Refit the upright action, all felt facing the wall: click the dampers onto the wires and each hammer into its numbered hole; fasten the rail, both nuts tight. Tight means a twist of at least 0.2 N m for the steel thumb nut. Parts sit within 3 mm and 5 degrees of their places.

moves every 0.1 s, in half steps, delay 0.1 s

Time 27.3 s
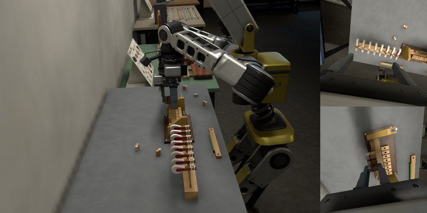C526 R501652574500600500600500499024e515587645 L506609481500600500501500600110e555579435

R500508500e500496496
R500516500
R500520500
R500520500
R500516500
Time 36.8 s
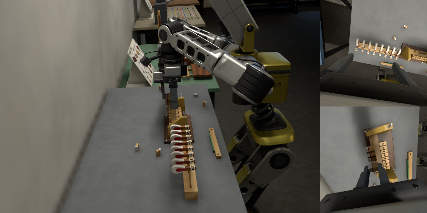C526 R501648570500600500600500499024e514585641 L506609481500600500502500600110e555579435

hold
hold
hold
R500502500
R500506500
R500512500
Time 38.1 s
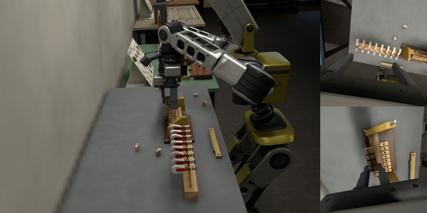C526 R501652571500600500600500499024e513586641 L506609481500600500501500600110e555579435

R500516500
R500520500
R500520500
R500518500
R500516500
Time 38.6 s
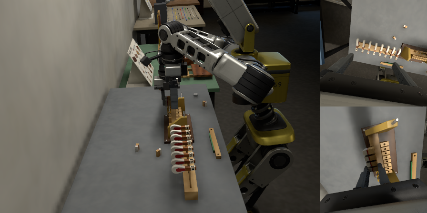C526 R501655570500600499600500499024e513588641 L506609481500600500502500600110e555578435

R502508500
R500504500
R500502500
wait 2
R500502500502500500524
hold
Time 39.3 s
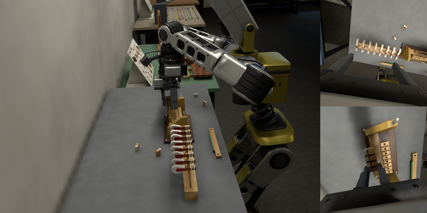C526 R501655570500600500600500499024e513588641 L506609481500600500502500600110e555579435

hold
hold
hold
hold
R500482500
R500464502
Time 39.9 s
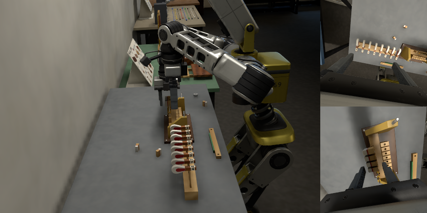C526 R501654570500600500600500499048e513587641 L506609481500600500502500600110e555579435

R500460506498506500500
R499468514500516500500e515478515
R498480538500538500500e523482531
R495490562500560500500e535492554
R494500586500584500500e547500572
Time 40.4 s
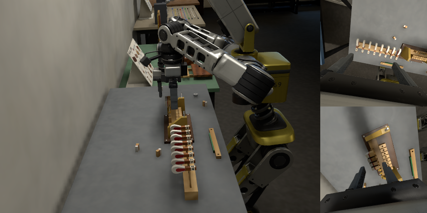C526 R501646579500600500596500472048e519583648 L506609481500600500501500600110e555579435

R493506602500602500500e558506579
R493512610500608500500e566512581
R493518610500608500500
R491524611500608500500
R491528611502610498500
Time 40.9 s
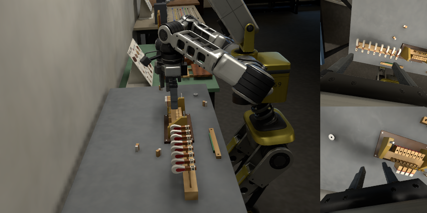C526 R499650608499600499528499404048e537588669 L506609481500600500502500600110e555579435

R491532611502610498500
R491532611502608500500e566532543
R493534610502608500500e566530537
R493534610502610500500e559532529
R491534611500610500500
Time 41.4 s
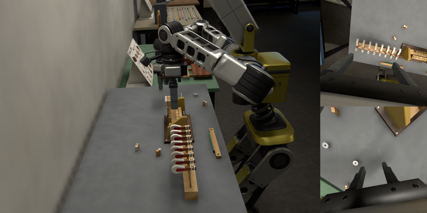C526 R497659638500600500432500427048e554597681 L506609481500600500502500600110e555579435

R491534611500608500500
R491534611502608500500
R491534609502608500500
R491532609502608500500
R491532609502608500500
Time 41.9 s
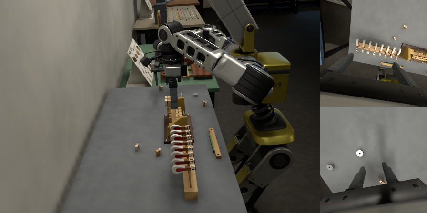C526 R494668668500600500402500521048e564604684 L506609481500600500501500600110e555579435

R493530602502602500500
R494526592500590500500
R495520566500564500500
R496516538502540500500
R497508518502518500500
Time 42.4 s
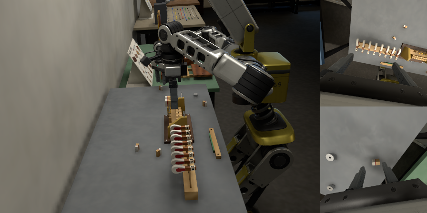C526 R493675689501600500440501580048e563606684 L506609481500600500502500600110e555579435

hold
R498500500500500502500
hold
hold
R500514498
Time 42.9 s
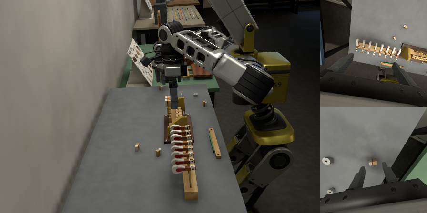C526 R493675690500600500442500582048e563606684 L506609481500600500502500600110e555579435

R500528498
R500536500
R500534500
R500526498
R500516498
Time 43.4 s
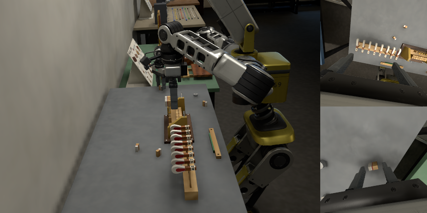C526 R493683690500600500442500582048e561607683 L506609481500600500502500600110e555579435

R500508500
hold
hold
R500498500502500500464
hold
R500500500500500500500
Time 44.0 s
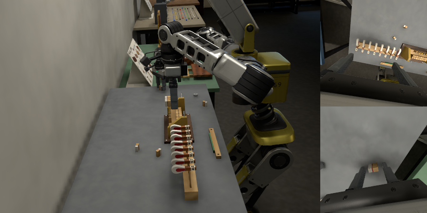C526 R493684690500600501442499582026e561607683 L506609481500600500502500600110e555579435

hold
hold
hold
R500490500
R500478496500496500500
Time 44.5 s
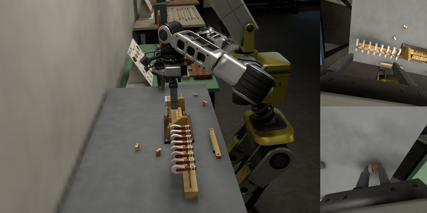C526 R493684690500600500442500582024e561607683 L506609481500600500502500600110e555579435

R501466482500482500500
R502458462500464500500
R505456436500440500500
R506456412500416498500
R507458398500402498500
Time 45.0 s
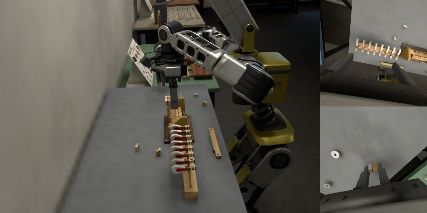C526 R494673676500600501412500548024e564606684 L506609481500600500501500600110e555579435

R507460392498396500500
R507462390498394500500
R507462388500394500500
R507462388500394498500e461474490
R509462389498394498500e451466482
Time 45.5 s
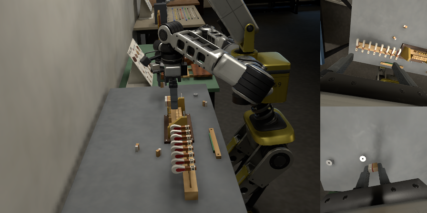C526 R495662646500600501412500453024e558602682 L506609481500600500502500600110e555578435

R509462389500394500500
R507464390500394500500
R507464390498394498500
R509466389498394498500
R509466389498394500500e432464449
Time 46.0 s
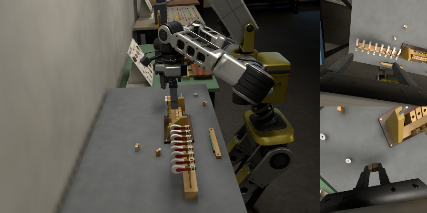C526 R498652616500600500493500400024e540594674 L506609481500600500502500600110e555579435

R507468388498394500500e429462439
R507470390498394500500
R507476390500394500500
R507482390500394500500
R507486392498396500500
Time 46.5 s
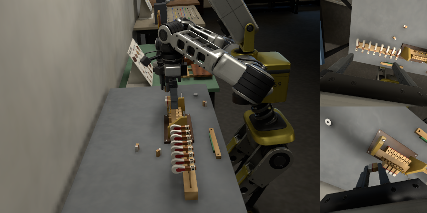C526 R500644585500600501581500441024e521586654 L506609481500600500501500600110e555578435

R508494404498408500500e452496422
R506500422498424500500e465496432
R504510448498450500500
R501520474498474500500
R500528490500490500500
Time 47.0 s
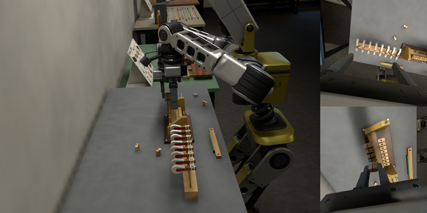C526 R501646567500600500600500497024e512587639 L506609481500600500502500600110e555578435

R500530498
R500518500500500500500
hold
hold
R500502500
R500506500
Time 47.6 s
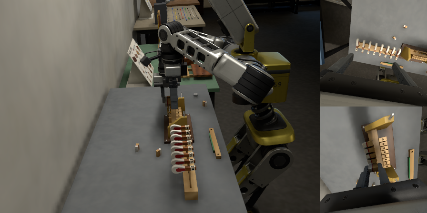C526 R501650567500600500600500499024e511589638 L506609481500600500502500600110e555578435

R500512500
R500514500
R500510500
hold
hold
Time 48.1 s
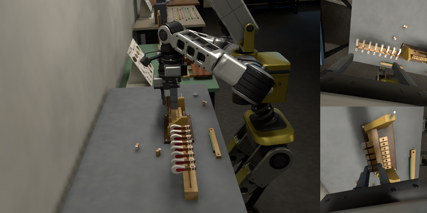C526 R501652567500600500600500499024e511590638 L506609481500600500501500600110e555579435

hold
R500506500
R500516500
R500522500
R500520500
R500518500
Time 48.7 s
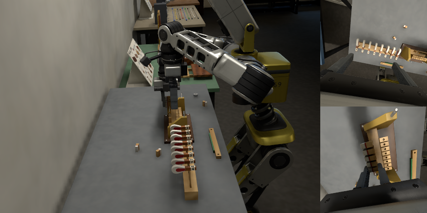C526 R501655567500600500600500499024e510591638 L506609481500600500502500600110e555578435

R500516500
R500510500
R500504500
R500502500
hold
hold
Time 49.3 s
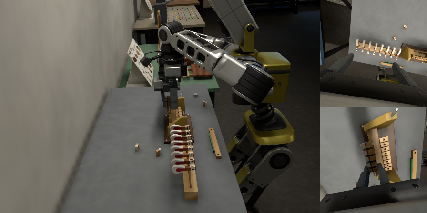C526 R501655567500600500600500499024e510592638 L506609481500600500501500600110e555579435

R500502500500500500524
hold
hold
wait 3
R500482500 L494516506500488500460
R500466500 L487532517500470500460
